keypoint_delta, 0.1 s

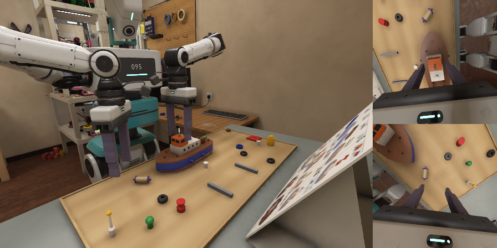R -185 243 446, 0 100 0, -5 0 -100, 70. L -31 224 617, 0 100 0, -73 0 69, 68. Base. Camera 1161, -1 29 96, 100 3 0

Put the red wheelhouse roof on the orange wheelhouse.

R500500500 L527472516501500501500500500 B500500500
